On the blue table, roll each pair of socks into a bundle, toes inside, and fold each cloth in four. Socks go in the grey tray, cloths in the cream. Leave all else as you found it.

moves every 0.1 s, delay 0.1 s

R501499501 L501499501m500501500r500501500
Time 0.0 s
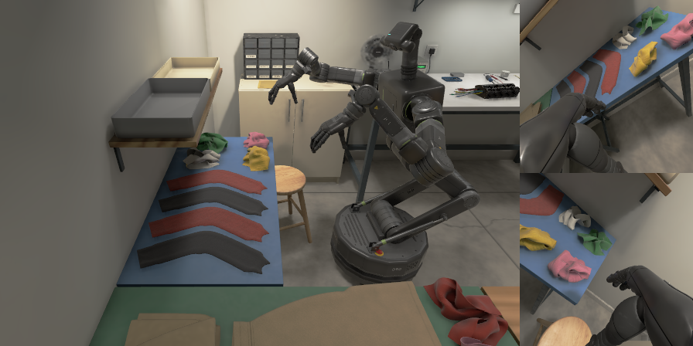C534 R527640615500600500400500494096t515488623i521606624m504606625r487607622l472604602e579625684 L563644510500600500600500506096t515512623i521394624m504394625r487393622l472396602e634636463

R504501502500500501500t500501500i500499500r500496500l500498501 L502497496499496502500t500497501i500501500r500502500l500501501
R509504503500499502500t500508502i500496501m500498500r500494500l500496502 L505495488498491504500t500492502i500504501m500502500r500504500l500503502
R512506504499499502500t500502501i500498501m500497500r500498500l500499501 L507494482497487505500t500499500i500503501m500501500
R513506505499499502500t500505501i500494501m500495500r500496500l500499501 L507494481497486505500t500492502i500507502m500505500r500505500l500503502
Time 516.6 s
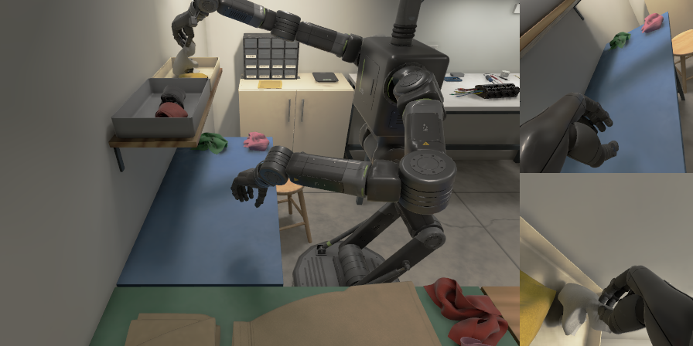C534 R428567575496589545403486519001t516541622i521557625m504558625r488553622l472555610e524552577 L495646434494599508559510420023t515472624i521434626m504434625r487434622l473431609e579589376

hold
R505483502496497504500
R508466503493494507500
R510459505491493508500
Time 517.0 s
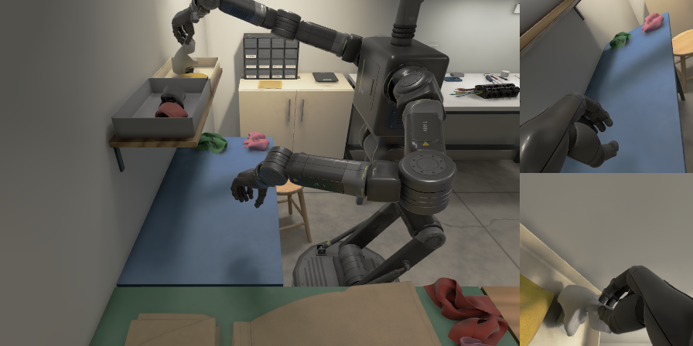C534 R428563575491590542403483517001t516541622i521557625m504558625r488553622l472555610e524551579 L494646434494599508559510420023t515472624i521434626m504434625r487434622l473431609e579589376

R509459504491492508500
R508460503491492508500
R508461502491493507500
R508460503491493507500e510486511
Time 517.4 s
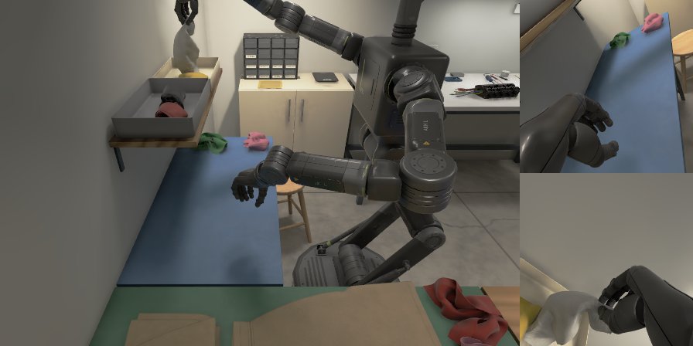C534 R431546576476593528404473508001t516541622i521557625m504558625r488553622l472555610e528547588 L495646434494599508559510420023t515472624i521434626m504434625r487434622l473431609e579589376

R510463502491492507500
R522475495493489505500
R535488487496486501500
R540495483497485499500
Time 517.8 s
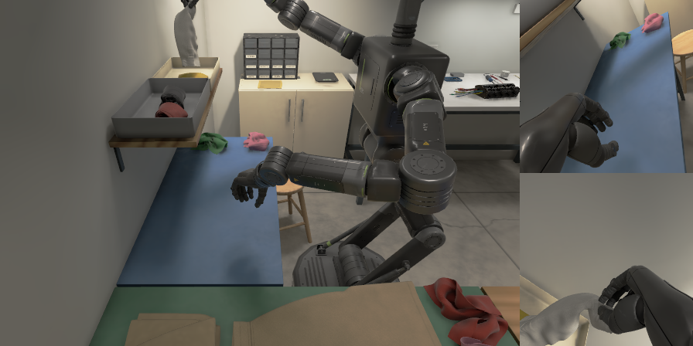C534 R438533573466593513406466498001t516541622i521557625m504558625r488553622l472555610e532543595 L495646434494599508559510420023t515472624i521434626m504434625r487434622l473431609e579589376

R541497481497484499500
R541497481497484499500
R540496481497484499500e510505519
R540497481498485498500
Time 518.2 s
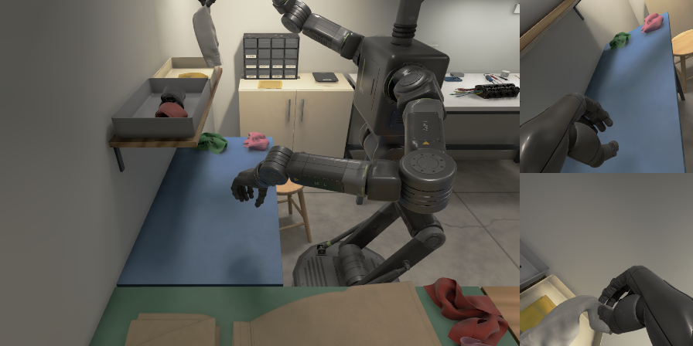C534 R455531565465593502409466478001t516541622i521557625m504558625r488553622l472555610e536548606 L495646434494599508559510420023t515472624i521434626m504434625r487434622l473431609e579589376

R541497481498485499500
R540497481497484499500
R538499481497484498500 L500498502501500499500
R527508479499484498500 L499497507504498496500
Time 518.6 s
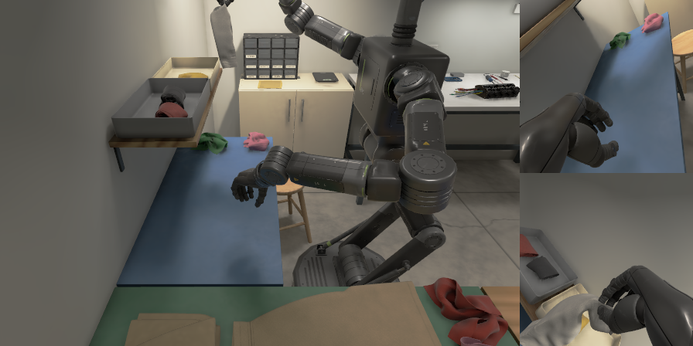C534 R472530556466594490416465459001t516541622i521557625m504558625r488553622l472555610e540550613 L495646434494599508559510420023t515472624i521434626m504434625r487434622l473431609e579589376

R516518476500483497500 L497497511507496492500
R510523475501483497500 L496497513508495490500
R509524474501482497500 L496496515508494490500
R510523475501483497500 L497496515508494490500e489502505
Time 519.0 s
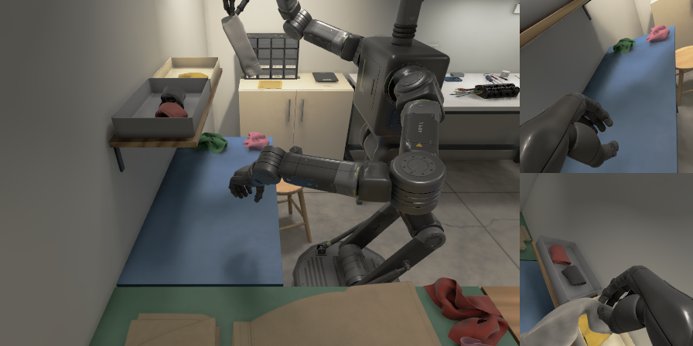C534 R479538545473595484428469439001t516542622i521557625m504558625r488553622l472555610e538556613 L493645439505598518565511424023t515472624i521434626m504434625r487434622l473431609e575591378

R511523475501483497500 L497497514509495490500e487502506
R511523475501483498500 L497497514509495490500
R511523475500483498500 L497497514508494490500
R510522475500483497500 L497496514508494490500
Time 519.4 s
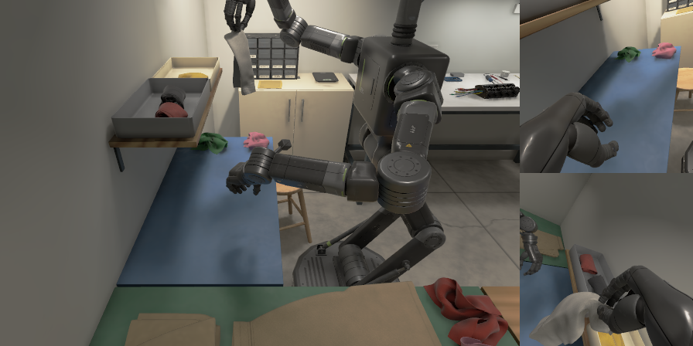C534 R483548533481596479445472422001t517541622i521557625m504558625r488553622l472555610e535562610 L492644446518593532572510431023t515472624i521434626m504434625r487434622l473431609e570593380

R510523475501483497500 L497496515508495490500
R510523475501483498500e491512487 L497497514509495490500
R510523476501484498500e491512486 L498497515509494490500
R508524480502486499500e492512487 L499498517509494491500
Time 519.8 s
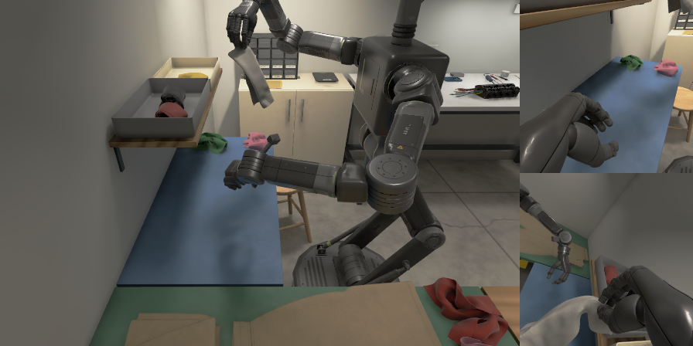C534 R488559522490597477465475410001t517541622i521557625m504558625r488553622l472555610e531568605 L491642452528585545579506439023t515472624i521434626m504434625r487434622l473431609e566595383

R505525485503487499500e494513489 L499499519510494492500
R504526488503488499500 L499500520511494493500
R504525488503489500500 L499499520511494493500
R503527488503489500500 L500500521511494493500
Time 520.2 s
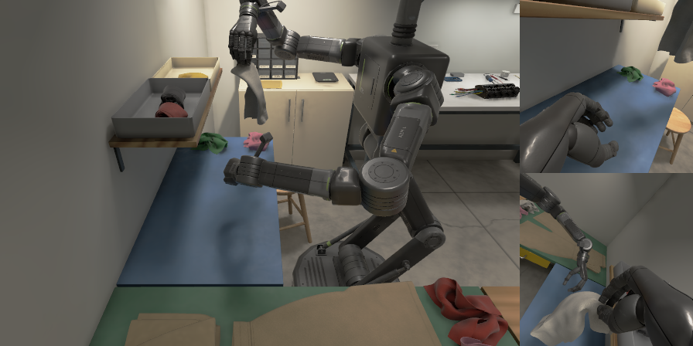C534 R490570515496598480483479404001t517541622i521557625m504558625r488553622l472555610e528573600 L490642460533573560584505447023t515472624i521434626m504434625r487434622l473431609e564599385

R503525487503489500500 L500499521512494493500
R504526487503489500500 L500500520511494493500
R504525487503488500500 L500500520511493493500
R504525487503488500500 L500499520511493493500
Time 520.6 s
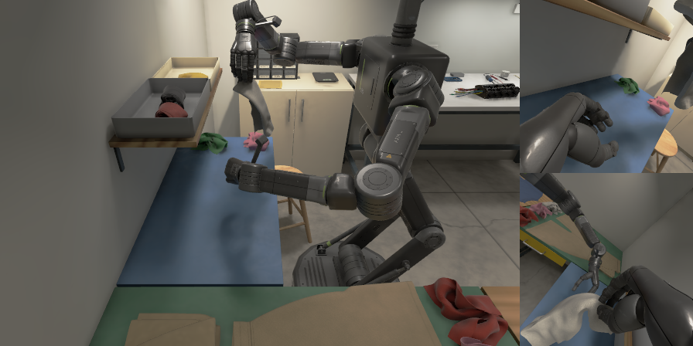C534 R491582509499599484500484401001t517541622i521557625m504558625r488553622l472555610e526579594 L489642470534558574589504456023t515472624i521434626m504434625r487434622l473431609e563604388

R504525488503489500500 L500499520511494493500
R504526488504489500500 L501500521511494493500
R503524488503489500500 L501500520511494494500
R502514493 L501499513507496496500
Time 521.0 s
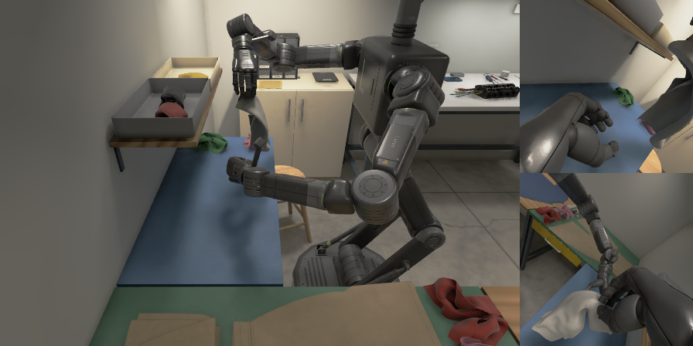C534 R492593503502599489517489402001t517541622i521557625m504557625r488553622l472555610e524584588 L489641479532541586594501465023t515472624i521434626m504434625r487434622l473431609e563610391

R502504499501498500500
hold
hold
R501498501
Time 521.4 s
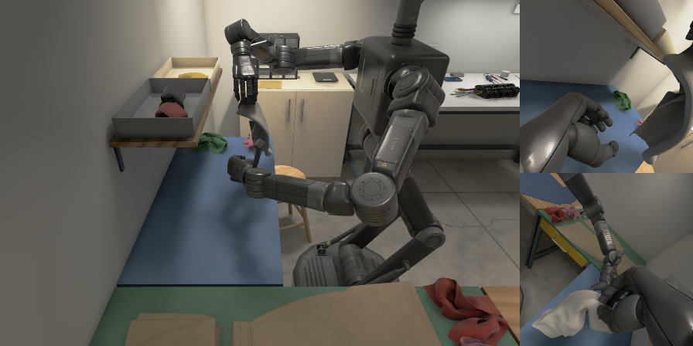C534 R492596502502600491521491403001t517541622i521557625m504557625r488553622l472555610e523585585 L489641481531536588594500467023t515472624i521434626m504434625r487434622l473431609e564612392

hold
hold
R501498501
hold
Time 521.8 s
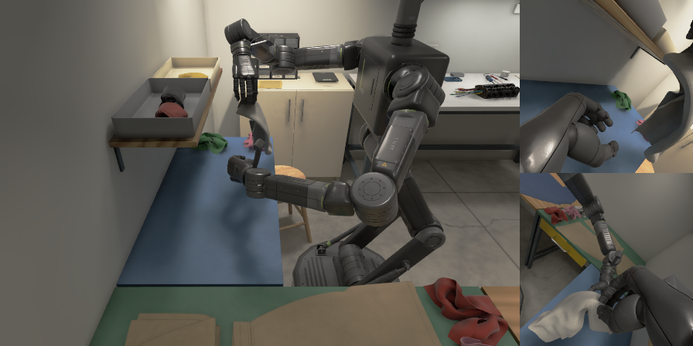C534 R492596502502600491521491403001t517541622i521557625m504557625r488553622l472555610e523585585 L489641481531536588594500467023t515472624i521434626m504434625r487434622l473431609e564612392

hold
hold
hold
hold
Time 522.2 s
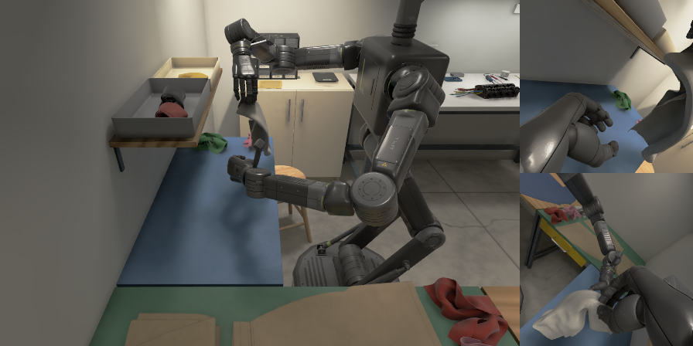C534 R492596502502600491521491403001t517541622i521557625m504557625r488553622l472555610e523585585 L489641481531536588594500467023t515472624i521434626m504434625r487434622l473431609e564612392

hold
hold
hold
hold
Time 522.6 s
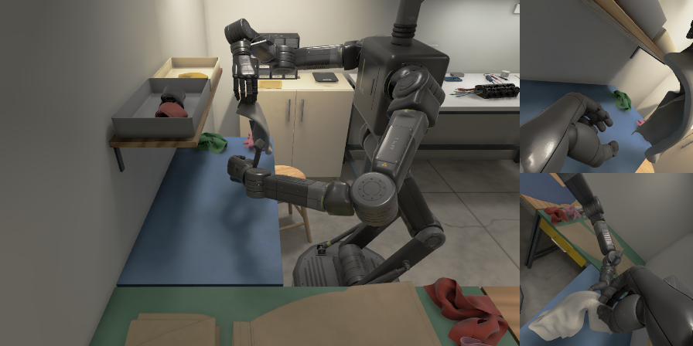C534 R492596502502600491521491403001t517541622i521557625m504557625r488553622l472555610e523585585 L489641481531536588594500467023t515472624i521434626m504434625r487434622l473431609e564612392

hold
hold
hold
hold
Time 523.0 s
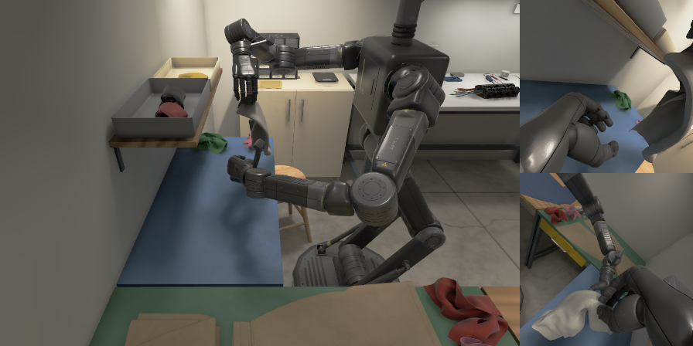C534 R492596502502600491521491403001t517541622i521557625m504557625r488553622l472555610e523585585 L489641481531536588594500467023t515472624i521434626m504434625r487434622l473431609e564612392

hold
hold
hold
hold
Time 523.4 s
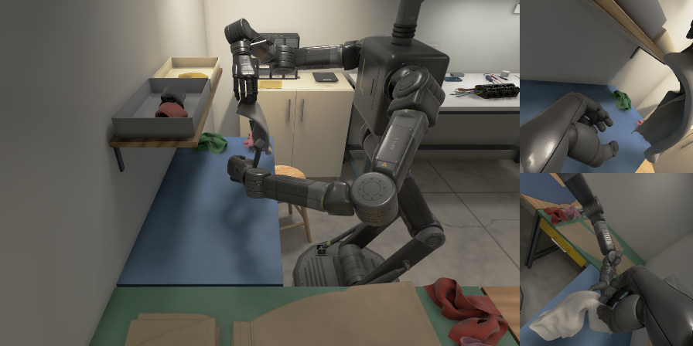C534 R492596502502600491521491403001t517541622i521557625m504557625r488553622l472555610e523585585 L489641481531536588594500467023t515472624i521434626m504434625r487434622l473431609e564612392

hold
hold
hold
hold
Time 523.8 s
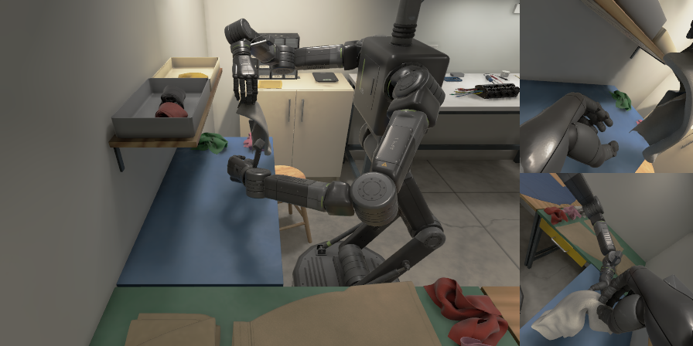C534 R492596502502600491521491403001t517541622i521557625m504557625r488553622l472555610e523585585 L489641481531536588594500467023t515472624i521434626m504434625r487434622l473431609e564612392

L503498507499496500500
L505497512498491500500e504491492
L506496514498488501500e503487491
L506496514498488501500
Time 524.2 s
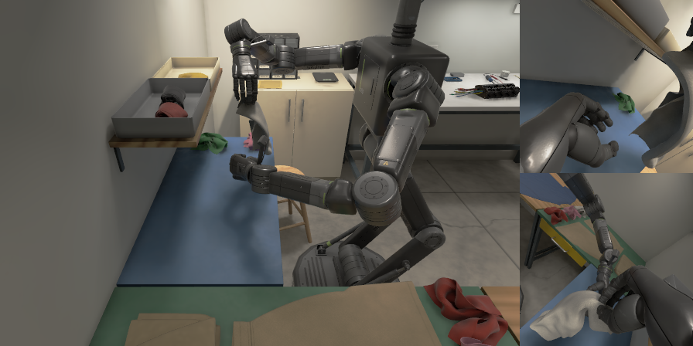C534 R492596502502600491521491403001t517541622i521557625m504557625r488553622l472555610e523585585 L490641484523538590597499475023t515472624i521434626m504434625r487434622l473431609e564611390

L506496514498488500500
L506496515498489500500
L505496514499491501500
L505496511500492501500
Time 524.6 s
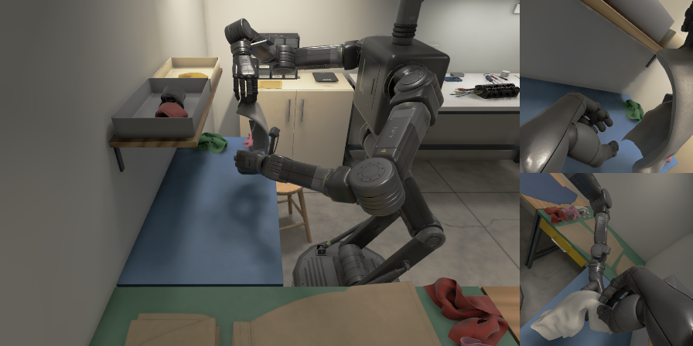C534 R492596502502600491521491403001t517541622i521557625m504557625r488553622l472555610e523585585 L491639490507540591600500492023t515472624i521434626m504434625r487434622l473431609e561600387

L505498508499493500500
L503499504498495500500
L502500501
hold
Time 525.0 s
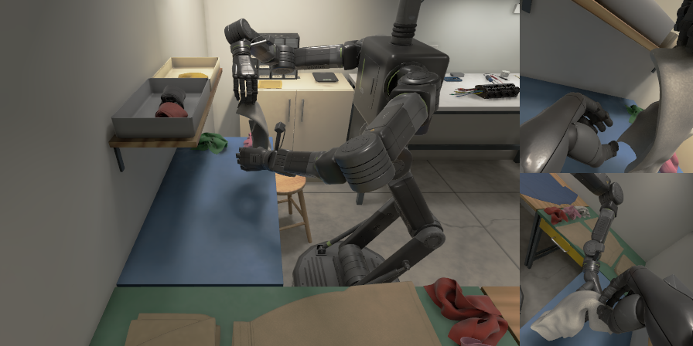C534 R492596502502600491521491403001t517541622i521557625m504557625r488553622l472555610e523585585 L492639492499541591600500501023t515472624i521434626m504434625r487434622l473431609e553587389

hold
hold
hold
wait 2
L501502509500501500500
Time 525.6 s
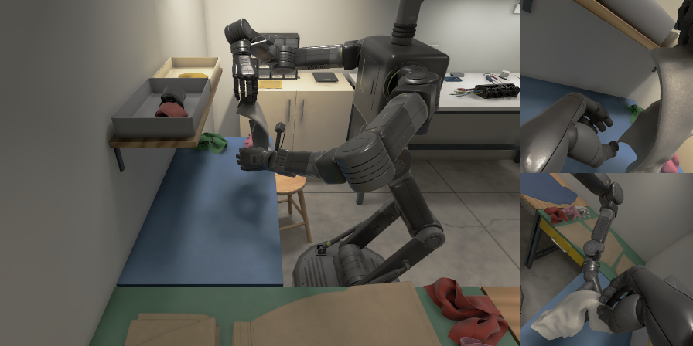C534 R492596502502600491521491403001t517541622i521557625m504557625r488553622l472555610e523585585 L492639492499541591600500501023t515472624i521434626m504434625r487434622l473431609e553587389

L501505516500502500500
L501506519500502500500
L501506518500502500500
L501506518500502500500
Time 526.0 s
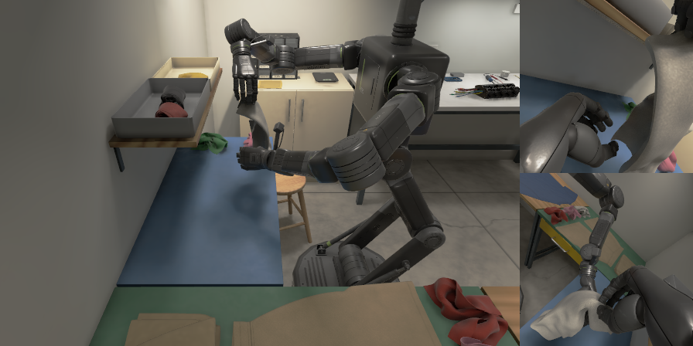C534 R492596502502600491521491403001t517541622i521557625m504557625r488553622l472555610e523585585 L492641498502541591600500498023t515472624i521434626m504434625r487434622l473431609e549588392

L501505517500502500500
L502502511
L501500504
hold
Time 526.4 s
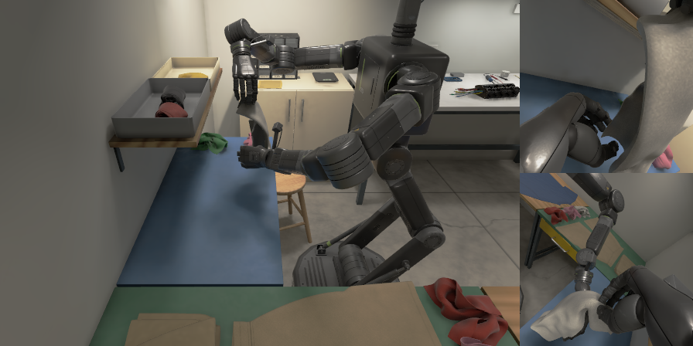C534 R492596502502600491521491403001t517541622i521557625m504557625r488553622l472555610e523585585 L492644503504541591600500496023t515472624i521434626m504434625r487434622l473431609e545590397

Lt500498500i500503500m500502500r500502500l500502500
Lt500497499i500503499m500501499
Lt500499500i500502500m500502500
L501499501t500497500i500502500m500501500l500501500
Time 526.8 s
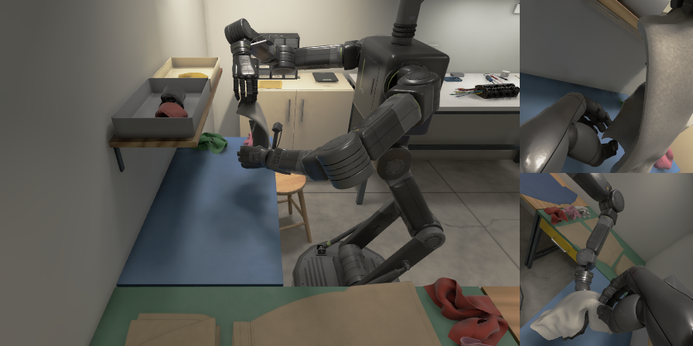C534 R492596502502600491521491403001t517541622i521557625m504557625r488553622l472555610e523585585 L492644503504541591600500496019t515470624i521436625m504436625r487436622l473433609e545590397

Lt500500501r500502500l500502500
Lt500499500l500503500
Lt500494499i500504499m500503500r500504500l500504500
Lt500499500i500501500m500501500
Lt500496499i500502499
Lt500501500i500501500m500502500
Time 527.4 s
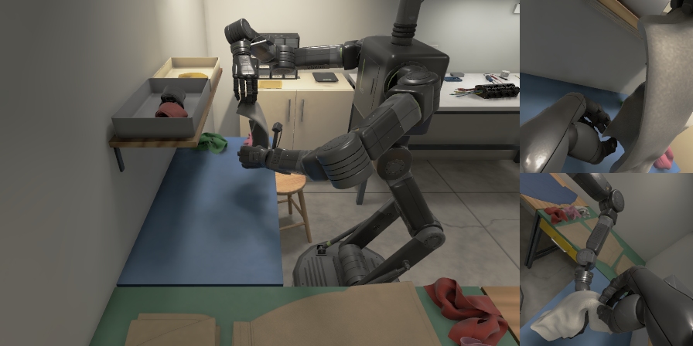C534 R492596502502600491521491403001t517541622i521557625m504557625r488553622l472555610e523585585 L492644503504541591600500496012t515466624i521440625m504438625r487439622l473437609e545590397

Lt500497500m500501500
Lt500493498i500503499m500503499
Lt500501501i500500501m500502500r500502500l500502500
Lt500501500i500499500m500501500r500504500l500504500
Lt500498500i500501500m500501500r500504500l500505500
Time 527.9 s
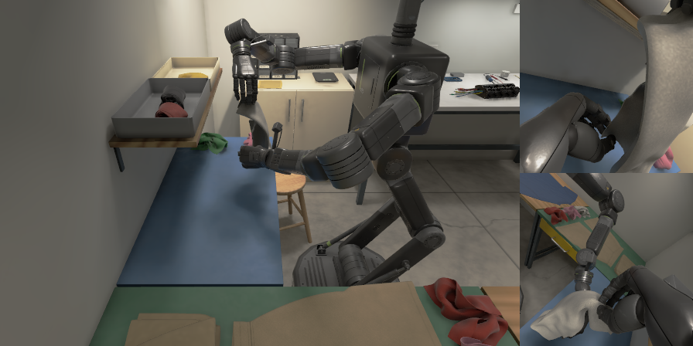C534 R492596502502600491521491403001t517541622i521557625m504557625r488553622l472555610e523585585 L492644503504541591600500496006t515462623i521442625m504440625r487440622l473438609e545590397

Lt500501500i500501500m500499500r500501500l500502500
Lt500496499i500503500m500501500l500501500
Lt500502501i500500501r500498500l500497500
Lt500499500i500500499m500501500r500500499l500499500
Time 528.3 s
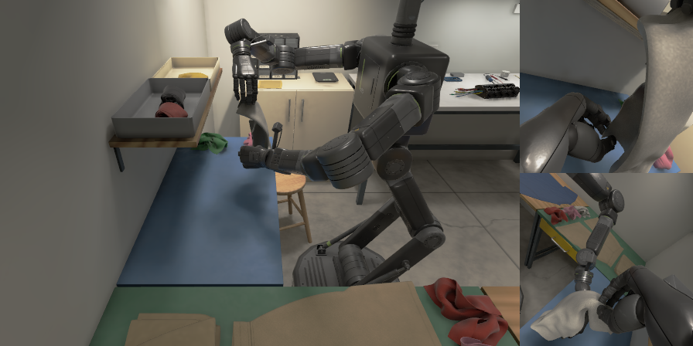C534 R492596502502600491521491403001t517541622i521557625m504557625r488553622l472555610e523585585 L492644503504541591600500496006t515462623i521442625m504441625r487443622l472442609e545590397

Lt500495499i500503499m500502500r500504500l500503500
Lt500501500i500501500m500499500r500502500l500502500
Lt500497499i500503500m500501500r500504500l500504500
Lt501493498i500504499m500502499
Lt500502501i500499500m500499500r500500499l501500500
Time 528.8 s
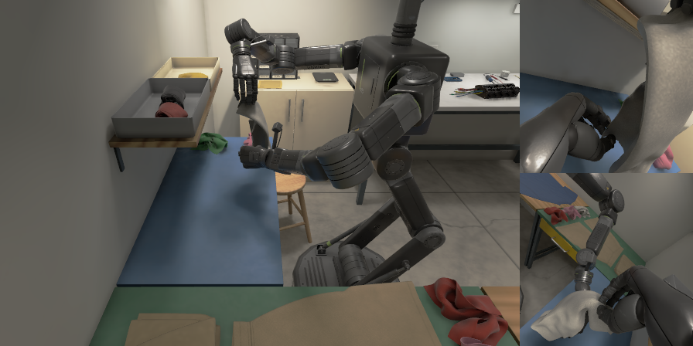C534 R492596502502600491521491403001t517541622i521557625m504557625r488553622l472555610e523585585 L492644503504541591600500496004t515461623i521444625m504441625r487445622l472443609e545590397

Lt500498500i500501500m500501500r500501500l500501500
Lt501493498i499505499m500502500l500501500
Lt501490496i499506498m500503499
Lt501490496i499506498m500503499r500502500l500502500
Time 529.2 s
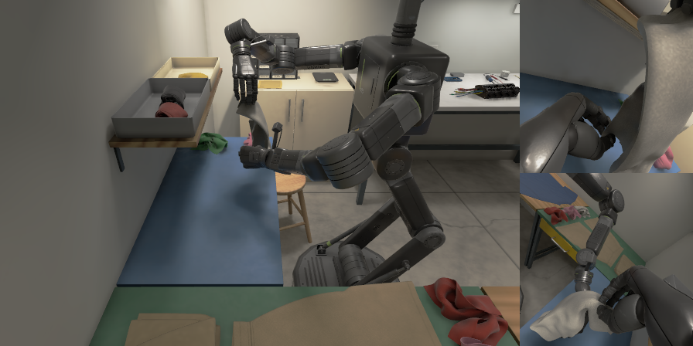C534 R492596502502600491521491403001t517541622i521557625m504557625r488553622l472555610e523585585 L492644503504541591600500496000t515459623i521445625m504443625r487447622l472445609e545590397

Lt501490496i500507497m500503499
Li500507498
hold
hold
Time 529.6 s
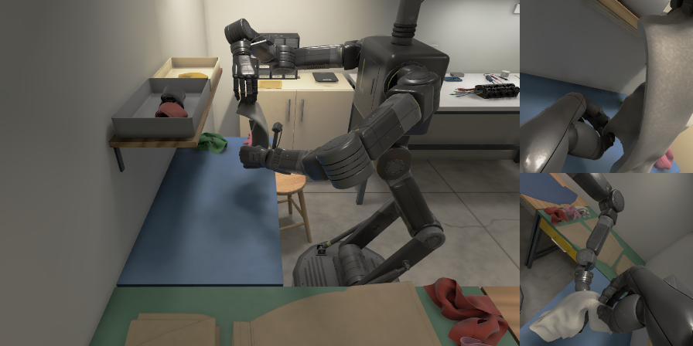C534 R492596502502600491521491403001t517541622i521557625m504557625r488553622l472555610e523585585 L492644503504541591600500496000t515458623i521445625m504446624r487449622l472447609e545590397

hold
hold
hold
hold
hold
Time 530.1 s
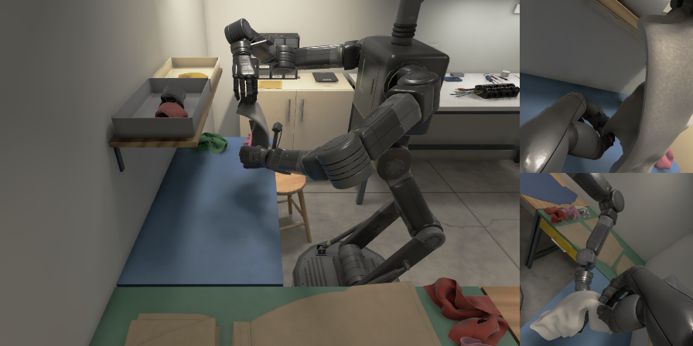C534 R492596502502600491521491403001t517541622i521557625m504557625r488553622l472555610e523585585 L492644503504541591600500496000t515458623i521445625m504446624r487449622l472447609e545590397

R500503507500506497500 L502492497496500501500
R500507512500513495500e506505518 L503485492492499501500
R500508515499516494500 L502481490490499502500
R500508516499515493500 L503482491489499501500
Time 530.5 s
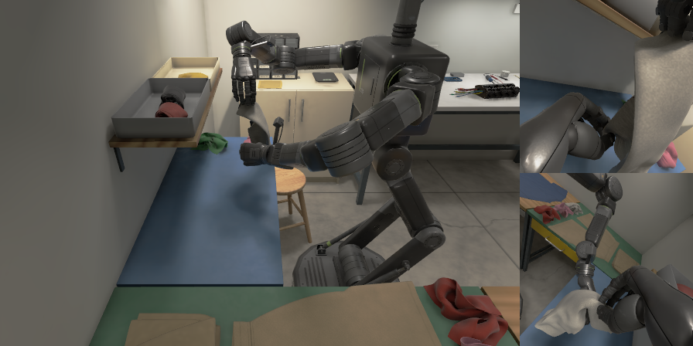C534 R492598505506599490508490401001t517541622i521557625m504557625r488553622l472555610e524586588 L493640501502547588600501497000t515458623i521445625m504446624r487449622l472447609e544583397

R499509515500515493500 L503482491489499501500
R499509514500515493500 L502482490490499501500
R500509514500515493500 L502483490490499501500
R500508515500516493500 L502482491490499502500
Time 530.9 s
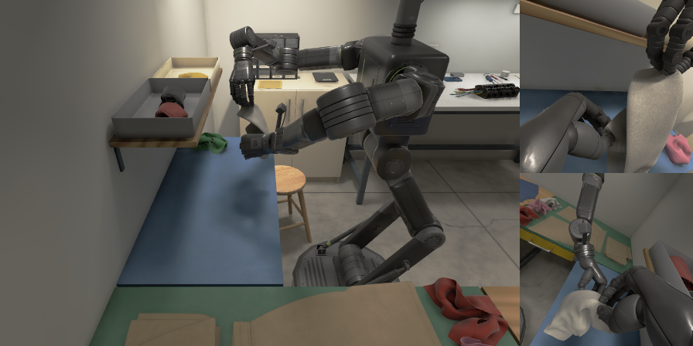C534 R491602511514598487484490402001t517541622i521557625m504557625r488553622l472555610e528589596 L493633496500560580600502499000t515458623i521445625m504446624r487449622l472447609e542564398

R500509515500515493500 L502483491490499502500e502456515
R500508514500514494500 L502489493493499501500
R500505509501509497500 L501495497
hold
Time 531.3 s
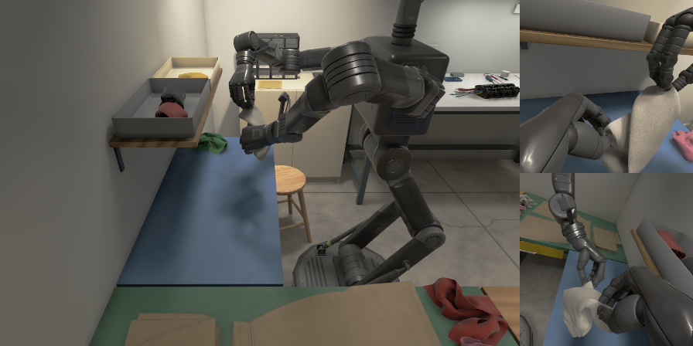C534 R491605516520597484464492407001t517541622i521557625m504557625r488553622l472555610e532592603 L493628492497569572600504500000t515458623i521445625m504446624r487449622l472447609e543547403

R501499498500500500500
hold
hold
hold
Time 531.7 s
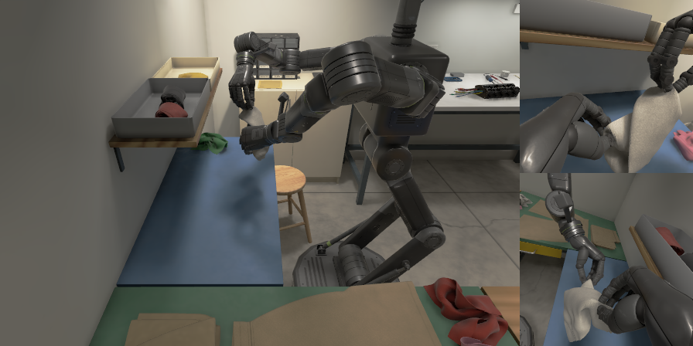C534 R491606516521597484462493408001t517541622i521557625m504557625r488553622l472555610e532592604 L493628492497569572600504500000t515458623i521445625m504446624r487449622l472447609e543547403

hold
R502499501
hold
hold
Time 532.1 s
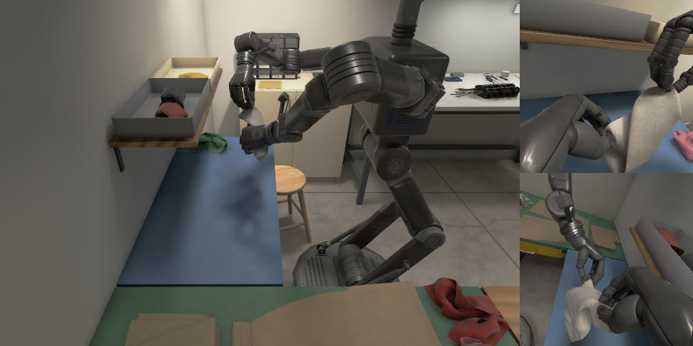C534 R491606517520597484462493408001t517541622i521557625m504557625r488553622l472555610e532592604 L493628492497569572600504500000t515458623i521445625m504446624r487449622l472447609e543547403

hold
hold
hold
hold
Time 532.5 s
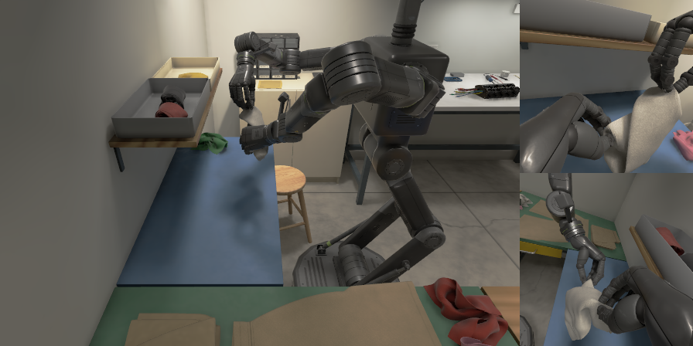C534 R491606517520597484462493408001t517541622i521557625m504557625r488553622l472555610e532592604 L493628492497569572600504500000t515458623i521445625m504446624r487449622l472447609e543547403

hold
hold
hold
hold
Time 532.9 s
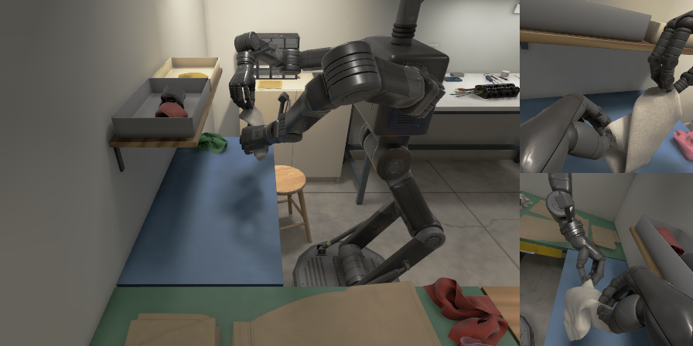C534 R491606517520597484462493408001t517541622i521557625m504557625r488553622l472555610e532592604 L493628492497569572600504500000t515458623i521445625m504446624r487449622l472447609e543547403

R501503502499504497500t499507498m500497499
R500507504497508495500t499506498i500495498
R500509505497509494500t499503499i500497499m500498500r499501500l500501500
R500509506497509494500t499497501i500501500m500501500r499505500l500505500
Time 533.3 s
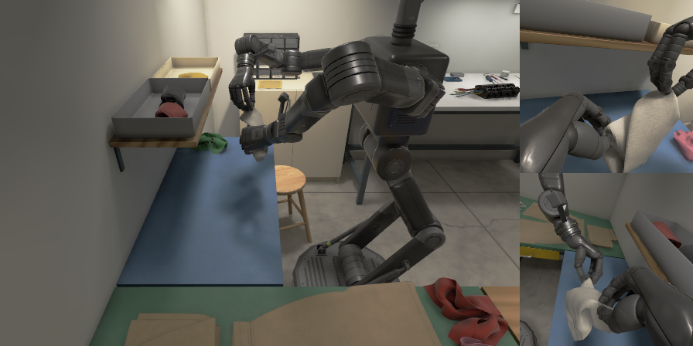C534 R491608517524595480455493411001t517541623i521557625m504558625r488553622l472555610e533593605 L493628492497569572600504500000t515458623i521445625m504446624r487449622l472447609e543547403

R500509505497509494500t499491501i500505500m500504500r500507499l500507500
R500509505497509494500i500504501m500503500r500507500
R500509504497509494500t499490501i500507501m500506500r500508500l501507500
R500509504497509495500t499496500i500503500m500503500r500504500e507504508
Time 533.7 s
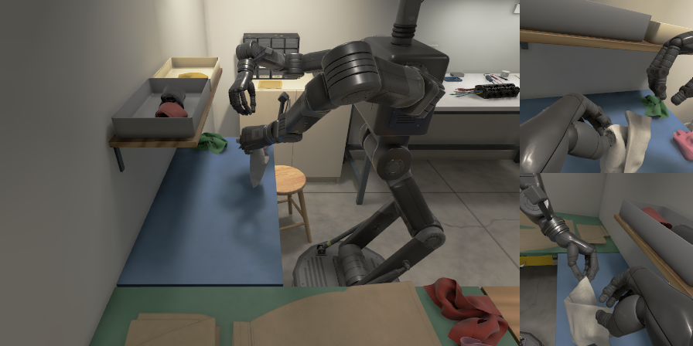C534 R491612519529591472442494418013t515533624i521561625m504561625r487560621l472562610e536597609 L493628492497569572600504500000t515458623i521445625m504446624r487449622l472447609e543547403

R500509505497509495500t500494501i500506500m500506500r500506500l500507500
R500509505497508494500t500498500i500502500m500502500r500502500l500503500 L501498500t501490497
R500509505497508494500t500494500i500506500m500506500r500506500l500506500
R500509506497509494500 Lr500501500l500501500
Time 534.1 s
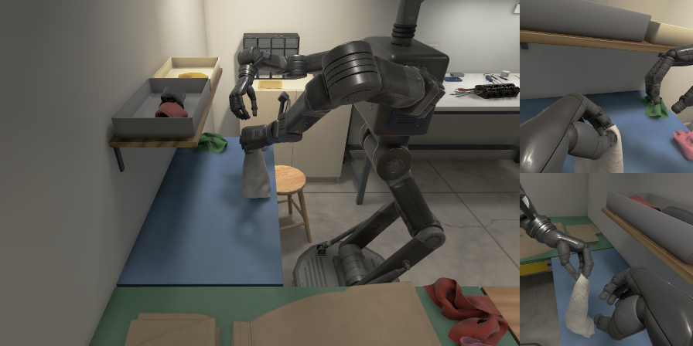C534 R491617521533587464432496427023t515528624i521566626m504566625r487566622l473568610e540599612 L493628492497569572600504500000t515458623i521445625m504446624r487449622l472447609e543547403

R500511510495511494500 Lt501490496i499508497
R499513515492513494500t500499500i500501500m500501500 Lm500502500
R498514519491513494500
R498513519491512495500
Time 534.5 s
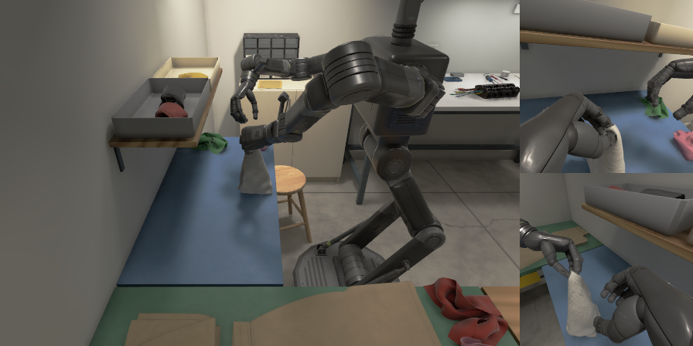C534 R490622525534580451420496440031t515524624i521570625m504570625r487570621l473572610e546603617 L493628492497569572600504500000t515458623i521445625m504446624r487450622l472448609e543546403

R498514518491513495500 Lt501489496
R498514517491513494500r500499500l500499500
R499514517491513494500i500499500m500499500
R499514517491513494500 Ll500501500
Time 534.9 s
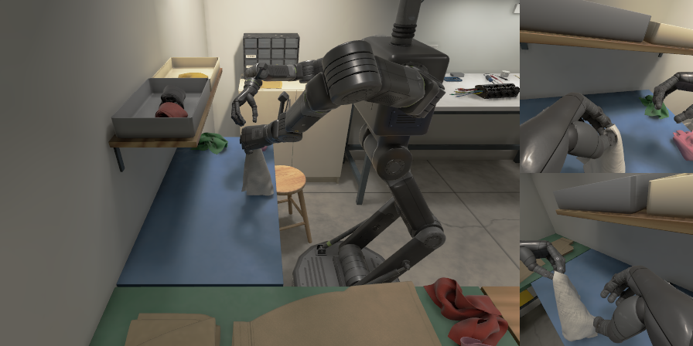C534 R488628533529570434410497457031t515524624i521570625m504570625r487570621l473572610e555607623 L493628492497569572600504500000t515458623i521445625m504446624r487450622l472448609e543546403

R499514517491513494500 Li500509497r500501500
R499513516492512495500
R500508510495507497500
hold
